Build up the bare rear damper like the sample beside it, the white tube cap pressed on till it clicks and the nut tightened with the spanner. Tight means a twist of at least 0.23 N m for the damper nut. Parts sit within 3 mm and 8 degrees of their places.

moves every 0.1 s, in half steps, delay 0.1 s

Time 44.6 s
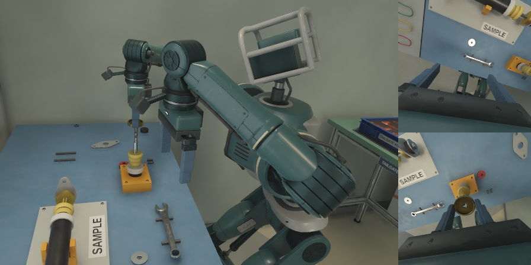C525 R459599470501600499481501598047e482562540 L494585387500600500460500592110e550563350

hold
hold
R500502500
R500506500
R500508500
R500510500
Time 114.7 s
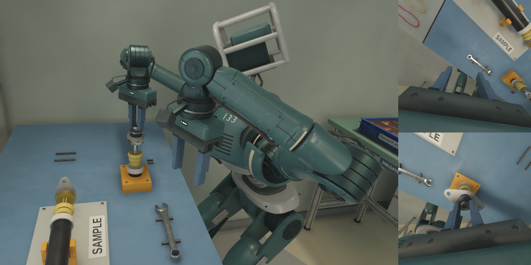C525 R459602469500600500415500553019e444566541 L502586381500600500433500574057e566563361

R502500500500610500497
R502500500498618500500
R502500500498618500500e515470510
R502500500498618498496
R502500500500620498508e517470508
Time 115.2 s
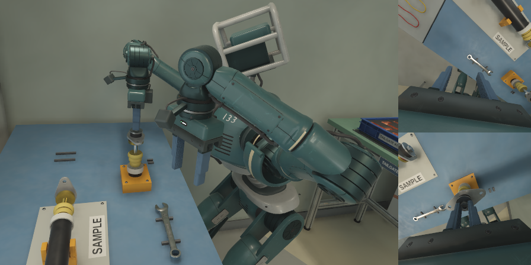C525 R459602469499600500500500600017e447560543 L502586381500600500433500574057e566563361

R502500500500618500500
R502500500498618500500
R502500500498616500500e521468508
R502500500500616500500
R502500500500616500500
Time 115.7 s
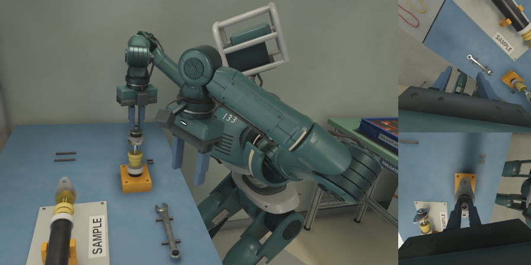C525 R459602469500600500590501545017e452552545 L502586381500600500433500574057e566563361

R502500502498616500500e527468505
R502500502498618500500
R502500502500618498500e530466501
R502500502500616498500
R502500502500618500500
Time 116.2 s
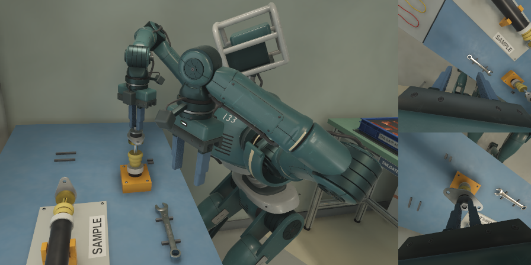C525 R459602469500600499580500441017e459543545 L502586381500600500433500574057e566563361

R502500502500618500500e538464494
R502500502500618498500
R502500502500618498500e524480495
R502500502500618500500e506496497
R502500502500618500500e500500498
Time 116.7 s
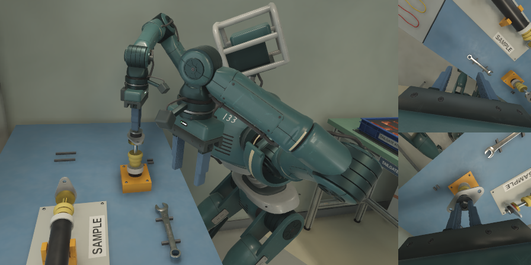C525 R459602469500600499483499401017e467535544 L502586381500600500433500574057e566563361

R502500500500616498500e500500498
R502500500500610498500e504498498
R502500500500570498500
R502500500500526500500
hold
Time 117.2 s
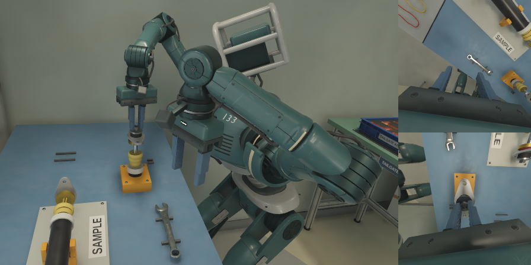C525 R459602469499600499415499448017e468535544 L502586381500600500433500574057e566563361

hold
R502500500500450498514
R502500500502400500508
R502500500500382500500
R500500500500382500500
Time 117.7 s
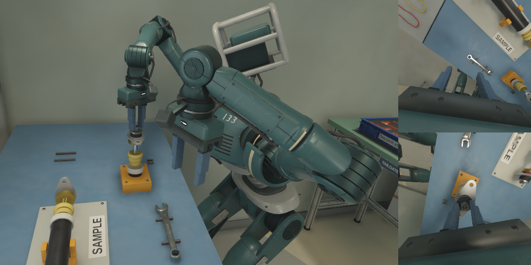C525 R460602469499600500446500416025e464538545 L502586381500600500433500574057e566563361

R498502500500382500500e468532502
R500500500500384500500
R500500500500382500500
R500500500500382500500
R500500500500382500500e477530497
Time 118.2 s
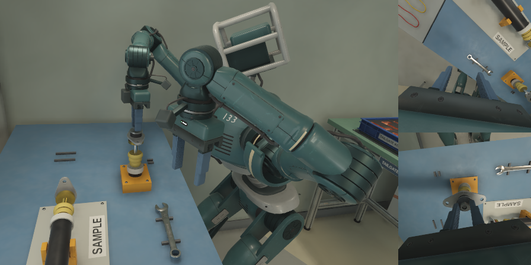C525 R460602469500600499552499414025e455547545 L502586381500600500433500574057e566563361

R500500500500382502500
R500500500500384502500
R500502500502382500500e481528492
R500502500502382500500
R500500498500384500500
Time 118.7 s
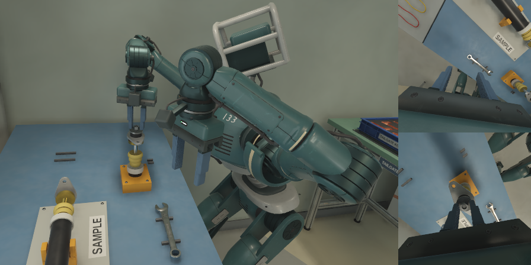C525 R460602469500600500600500508025e449556544 L502586381500600500433500574057e566563361

R500500500500384500500e485526494
R500500500502382500500
R500500500502382500500
R500500500500382500500e489526491
R500500500500382500500e496512496
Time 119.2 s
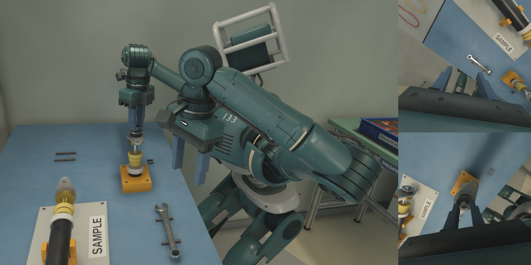C525 R460602469500600500539500592025e445563542 L502586381500600500433500574057e566563361

R500500500502382500500e498502498
R500500500502384500500e498504496
R500500500500382500500e500502500
R500500500500382500500e500504498
R500500500500398500491e502494502
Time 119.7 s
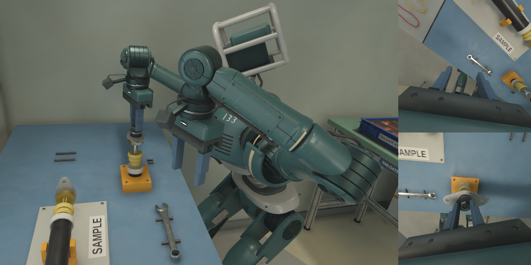C525 R459602469500600499435501576025e444566541 L502586381500600500433500574057e566563361

R500502500500480500500
R500500500500568500500e513472509
R502500500500610500500
R502500500500618500500
R502500500500618500497e515472508
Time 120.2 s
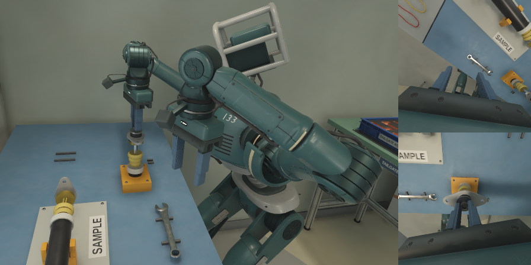C525 R459603469500600500457500590017e446561543 L502586381500600500433500574057e566563361

R502500500498618500496
R500500500498618500508e519470508
R500500500498618500500
R502500500500618500500e521468506
R502500500500616500500
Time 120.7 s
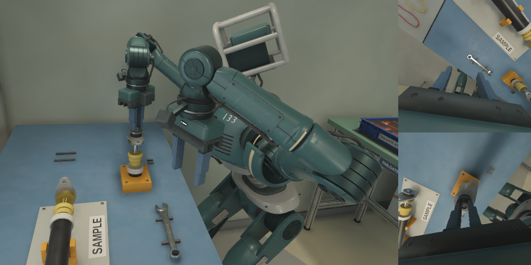C525 R459603469500600500562501579017e451553544 L502586381500600500433500574057e566563361

R502500500498616500500
R502500502498618500500e527468505
R502500502500618500500
R502500502500618500500e530466501
R502500502500616498500
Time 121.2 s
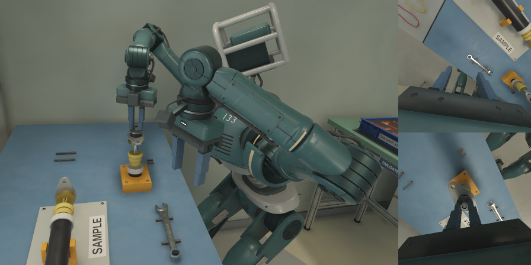C525 R459603469499600500598500480017e457545545 L502586381500600500433500574057e566563361

R502500502500618498500e534464498
R502500502500618500500
R502500502500618500500
R502500502500616500500e520484496
R502500502500618500500e506496497
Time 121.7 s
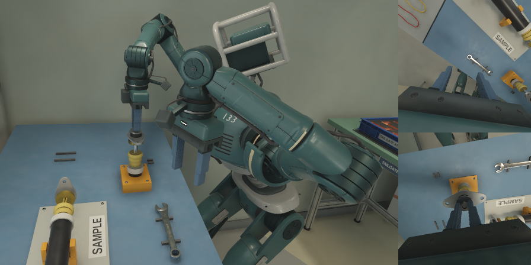C525 R459603469499600499527499404017e466536545 L502586381500600500433500574057e566563361

R502500502500618498500e500500500
R502500502500616498500e500502500
R502500500500616498500e504498498
R502500500500610498500e502498498
R502500500500568500500
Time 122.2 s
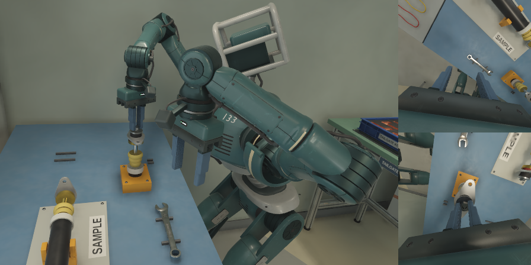C525 R459603469500600499427499432017e468535544 L502586381500600500433500574057e566563361

hold
hold
R502500500500500498500
hold
R502500500500492500515
R502500500500452500508
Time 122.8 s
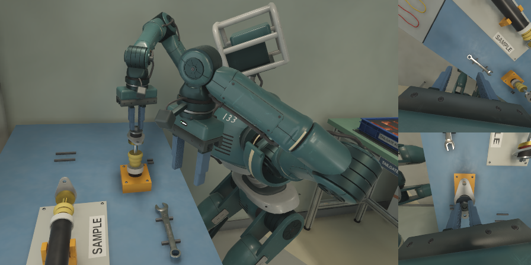C525 R459603469499600499415499448017e468534544 L502586381500600500433500574057e566563361

R502500500502410500500
R498500500502390500500
R498500500500386500500
R500500500500388500500
R500500500500388500500
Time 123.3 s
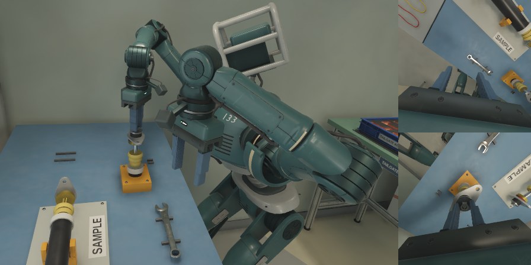C525 R460603469500600500485500401025e460542545 L502586381500600500433500574057e566563361

R500500500500388500500e476528501
R500500500500388500500
R500500500500388500500
R500502500500388500500
R500502500500388502500e483526496
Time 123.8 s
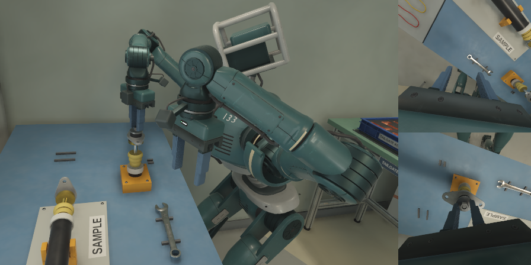C525 R459603469500600499579500438025e453550545 L502586381500600500433500574057e566563361

R500500500502386502500
R500500500502386500500
R500500500500386500500e483526494
R500500500500388500500
R500500500502388500500
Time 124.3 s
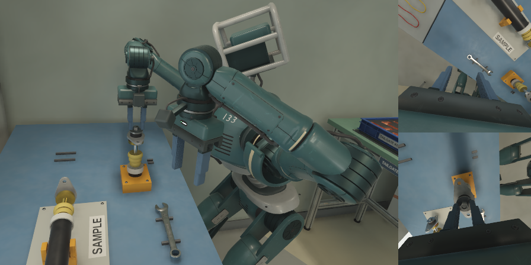C525 R460603469499600499592501539025e448558544 L502586381500600500433500574057e566563361

R500502500502386500500e487526491
R500500500500388500500
R500500500500388500500
R500500500502402500491e493514493
R500500500502482500500
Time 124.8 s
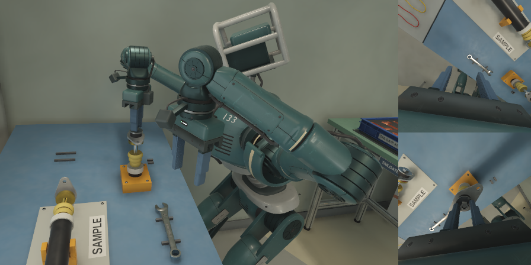C525 R459603469500600499513501599025e444566542 L502586381500600500433500574057e566563361

R500500500500566500500e513472509
R500500500498606500500
R500500500500612500497
R500500500500612500500
R500500500498614500496e517470508
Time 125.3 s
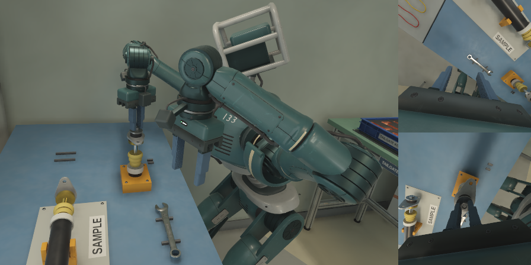C525 R459603469500600500571500570017e446561543 L502586381500600500433500574057e566563361

R500500502498614500508
R500500502500614500500
R502500502500612500500e519470506
R502500502500612500500
R502500502500614500500
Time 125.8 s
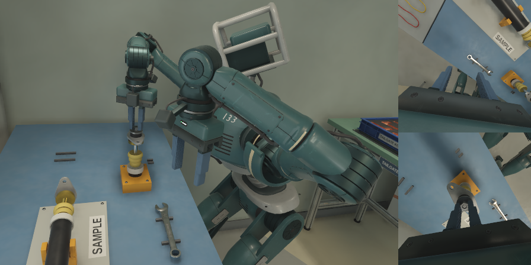C525 R459603469500600499596500472017e451553545 L502586381500600500433500574057e566563361

R502500502500614500500e525470503
R502500502500614500500
R502500502500612498500
R502500502500612498500e528466501
R502500502500612500500
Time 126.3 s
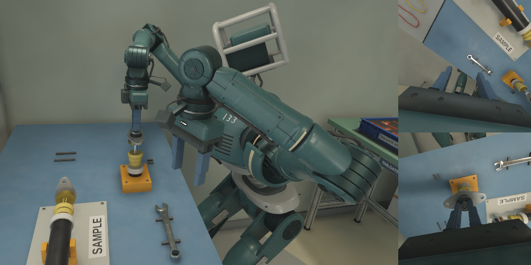C525 R459603469500600499521499402017e457545545 L502586381500600500433500574057e566563361

R502500502500610500500
R502500502500614500500
R502500500500612500500e539464491
R502500500500606498500
R502500500500566500500
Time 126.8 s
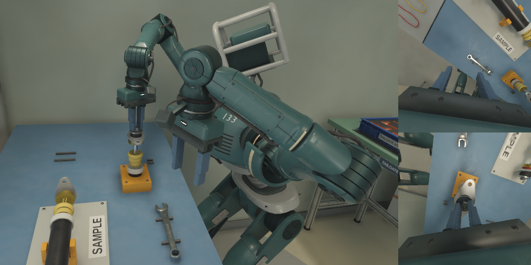C525 R459603469499600499426499433017e466536544 L502586381500600500433500574057e566563361

hold
hold
hold
R502500500500452500515
R502500500500404500508
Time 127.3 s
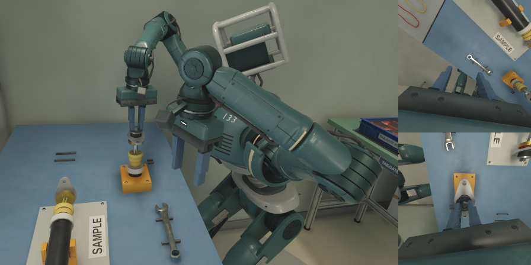C525 R459603469499600500417499445017e469533544 L502586381500600500433500574057e566563361

R502500500500388500500
R500500500502386500500e466532504
R500500500502388500500
R500500500500388500500
R498500500500388500500e472530501
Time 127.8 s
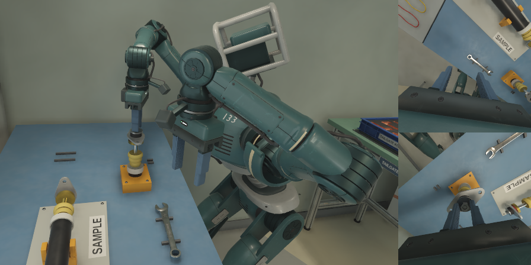C525 R460603469500600500505500400025e460542545 L502586381500600500433500574057e566563361

R498502500500386500500
R500500500500388500500
R500500500500388500500e480528498
R500500500500386500500
R500500500500386500500
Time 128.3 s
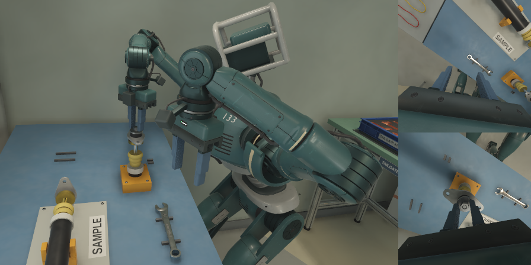C525 R459603469500600499590500456025e453550545 L502586381500600500433500574057e566563361

R500500500500386500500
R500502500502386502500e485524492
R500502500502388502500
R502500498500386500500
R500500500500386500500e485526494
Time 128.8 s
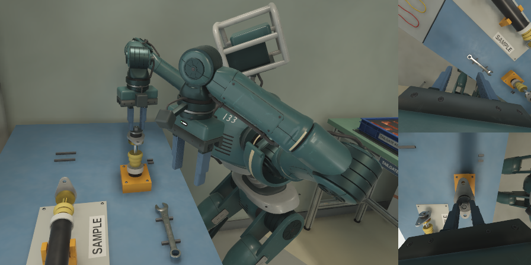C525 R460603469499600500582501557025e448558544 L502586381500600500433500574057e566563361

R500500500502388500500
R500500500502388500500
R500500500502404500491e491520493
R500500500500482500500
R502500500500566500500
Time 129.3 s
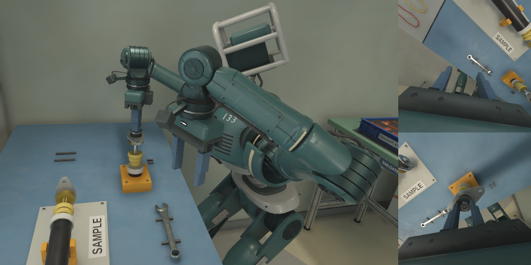C525 R459603469500600500504500600020e444565542 L502586381500600500433500574057e566563361

R500500500500606500500
R500500500498612500500e515470510
R500500500498614500497
R500500502500612500500
R500500502500612500500e517472508
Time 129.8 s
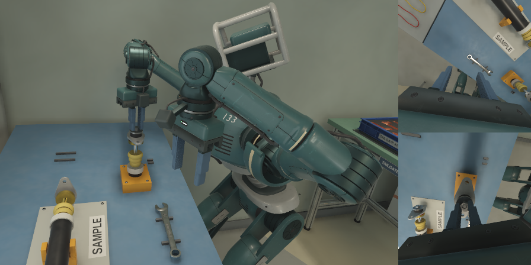C525 R459603469500600500585500553017e447559543 L502586381500600500433500574057e566563361

R500500502498614500500
R500500502498614500500
R502500502500612500500e521470506
R502500502500614500500
R502500502500612498500
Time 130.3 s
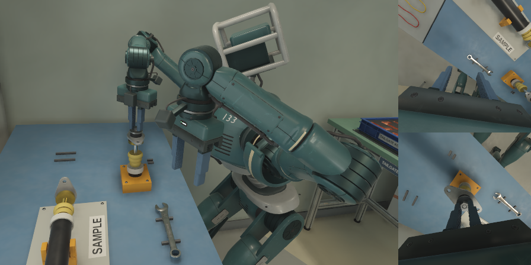C525 R459603469499600499588500452017e452552545 L502586381500600500433500574057e566563361

R502500502500612498500e525466503
R502500502500614500500
R502500502500614500500
R502500502500612498500
R504500502500612498500e534466496
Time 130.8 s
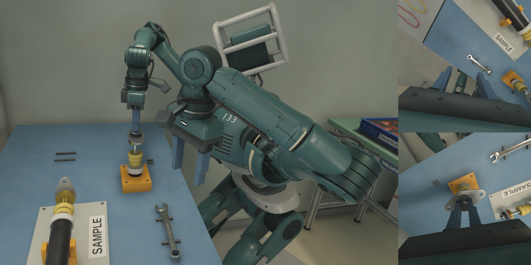C525 R459603469499600499501499400017e458544545 L502586381500600500433500574057e566563361

R504500502500612500500
R502500500500612500500
R502500500500604498500
R502500500500566498500
hold
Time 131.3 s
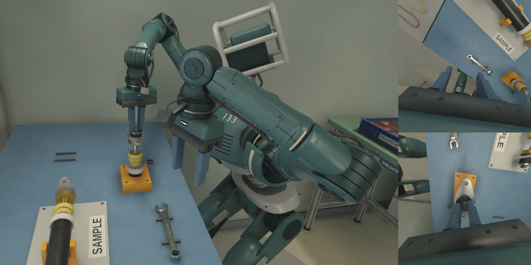C525 R459603469500600499417499445017e467535544 L502586381500600500433500574057e566563361

R502500500500504500500
hold
hold
R502500500500452500508
R502500500502404500500e470526505
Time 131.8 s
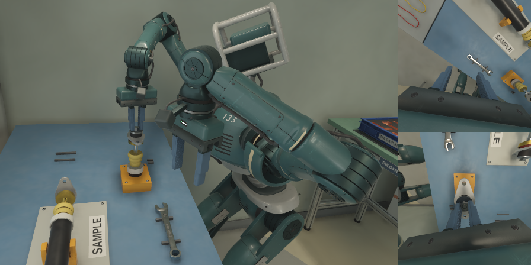C525 R459603469499600499416499445017e468534544 L502586381500600500433500574057e566563361

R502500500502386500500
R500500498500386500500
R500500500500386500500
R500500500500386500500e472530503
R500500500500388500500
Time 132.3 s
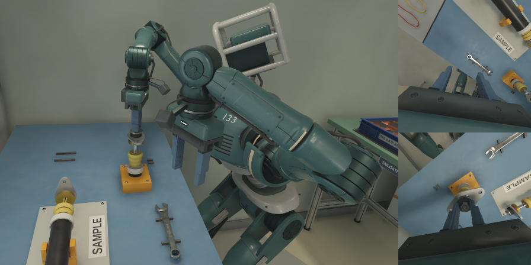C525 R460603469500600500506500400025e459543545 L502586381500600500433500574057e566563361

R500502500500388500500
R498502500500388500500e476528499
R498500500500388500500
R500500500500388500500
R500500500502386500500
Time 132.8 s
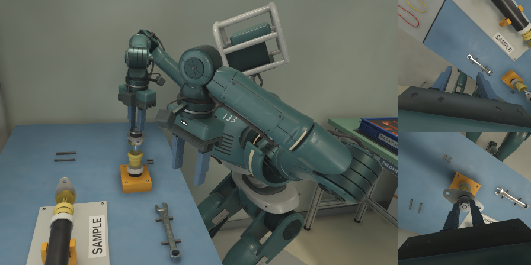C525 R459603469500600499590500456025e453551545 L502586381500600500433500574057e566563361

R500500500502386502500e483526494
R502500498500388500500
R502500500500388500500
R500500500500386500500e485526496
R500500500500388500500
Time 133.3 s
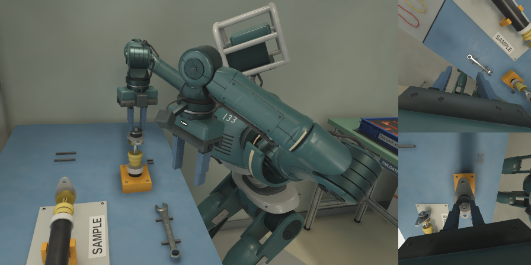C525 R460603469500600499582501557025e447559543 L502586381500600500433500574057e566563361

R500500500502388500500
R500502500502388500500e489522491
R500502498500402500491
R500500500500480500500
R500500500500564500500
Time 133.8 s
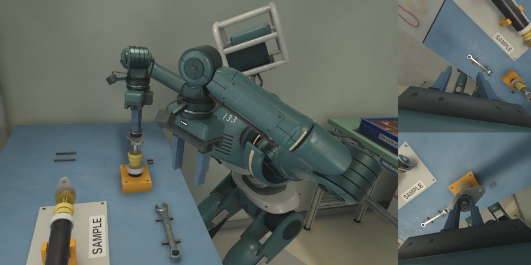C525 R460603469500600499504501600019e444565542 L502586381500600500433500574057e566563361

R500500500500606500500e513472509
R500500500500614500500
R500500500500614500497
R500500502498612500500
R500500502498612500496e519470510
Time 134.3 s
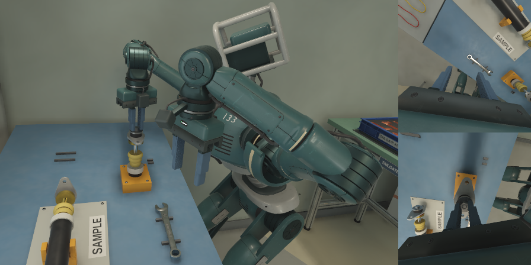C525 R459603469500600500584500554017e447560543 L502586381500600500433500574057e566563361

R500500502500614500508
R500500502500614500500
R502500502500614500500
R502500502500614500500e523466505
R502500502500612500500
